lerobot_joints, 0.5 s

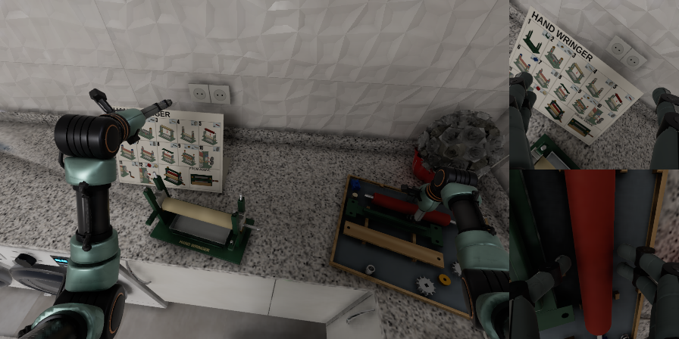R joints 27 32 54 27 -70 4, 575 -549 45, 25 -11 -96, 89 -37 27, 50, tips 0 -34 145, 12 33 146, -12 33 147. L joints 22 11 122 4 -83 126, 633 286 385, 87 7 -49, 29 -87 40, 126, tips 0 75 145, 12 -74 147, -12 -74 147. Torso joints 898. Base. Head 0 49. Camera 132 -1 757, 66 0 -75, 0 -100 0
{"right_j1.pos": 27.5, "right_j2.pos": 32.4, "right_j3.pos": 53.7, "right_j4.pos": 27.0, "right_j5.pos": -69.9, "right_j6.pos": 4.5, "right_grip.pos": 40, "right_thumb_x.pos": 0.0, "right_thumb_y.pos": -34.5, "right_thumb_z.pos": 145.3, "right_index_x.pos": 11.5, "right_index_y.pos": 33.1, "right_index_z.pos": 146.4, "right_middle_x.pos": -11.5, "right_middle_y.pos": 33.1, "right_middle_z.pos": 146.6, "left_j1.pos": 21.7, "left_j2.pos": 10.6, "left_j3.pos": 122.1, "left_j4.pos": 4.2, "left_j5.pos": -82.9, "left_j6.pos": 125.6, "left_grip.pos": 100, "left_thumb_x.pos": 0.0, "left_thumb_y.pos": 75.1, "left_thumb_z.pos": 145.4, "left_index_x.pos": 11.5, "left_index_y.pos": -74.1, "left_index_z.pos": 146.5, "left_middle_x.pos": -11.5, "left_middle_y.pos": -74.1, "left_middle_z.pos": 146.5, "t1.pos": 897.8, "forward.pos": 0.0, "left.pos": 0.0, "turn_left.pos": 0.0, "pan.pos": 0.0, "tilt.pos": 48.7}

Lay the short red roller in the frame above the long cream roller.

{"right_j1.pos": 28.6, "right_j2.pos": 31.7, "right_j3.pos": 51.0, "right_j4.pos": 26.5, "right_j5.pos": -68.3, "right_j6.pos": 3.6, "right_grip.pos": 33, "right_thumb_x.pos": 0.0, "right_thumb_y.pos": -26.5, "right_thumb_z.pos": 145.3, "right_index_x.pos": 11.5, "right_index_y.pos": 25.1, "right_index_z.pos": 146.3, "right_middle_x.pos": -11.5, "right_middle_y.pos": 25.1, "right_middle_z.pos": 146.6, "left_j1.pos": 21.7, "left_j2.pos": 10.6, "left_j3.pos": 122.1, "left_j4.pos": 4.2, "left_j5.pos": -82.9, "left_j6.pos": 125.6, "left_grip.pos": 100, "left_thumb_x.pos": 0.0, "left_thumb_y.pos": 75.2, "left_thumb_z.pos": 145.4, "left_index_x.pos": 11.5, "left_index_y.pos": -74.1, "left_index_z.pos": 146.5, "left_middle_x.pos": -11.5, "left_middle_y.pos": -74.1, "left_middle_z.pos": 146.5, "t1.pos": 897.8, "forward.pos": -0.1, "left.pos": 0.2, "turn_left.pos": 0.0, "pan.pos": -0.1, "tilt.pos": 48.7}
